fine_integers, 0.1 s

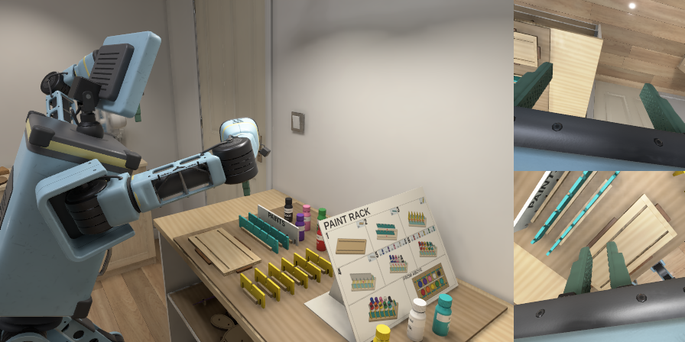R 550 -96 218, 10 -8 -99, -55 -84 1, 20. L 303 309 446, 0 0 -100, 0 100 0, 110. Base. Camera -34 -1067 651, 52 80 -30, 84 -55 -1
55007,-9595,21794,29600,-8805,1774,1991,30281,30876,44554,14,-31415,9,11000,0,0,0

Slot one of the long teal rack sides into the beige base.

55730,-9346,19897,28738,-11207,1408,1990,30279,30893,44558,15,-31413,15,11000,-4,-7,0
